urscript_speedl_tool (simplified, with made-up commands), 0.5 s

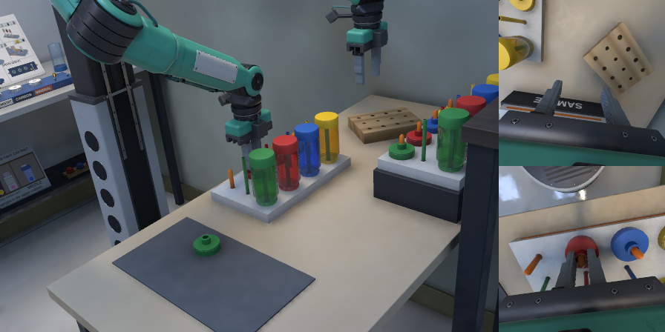R -55 571 1119, 0 100 0, 69 0 73, 18. L 247 430 1257, 0 100 1, 69 -1 73, 60. Base. Camera 626, -5 46 89, 99 11 0

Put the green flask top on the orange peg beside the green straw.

right: speedl(in_tool([0.000, 0.000, -0.016, 0.00, 0.00, 0.00]), a=5)
right: rq_move(179)
left: speedl(in_tool([0.000, 0.000, 0.000, 0.00, 0.00, 0.00]), a=5)
left: rq_move(116)
set_base([0.000, 0.000, 0.000])
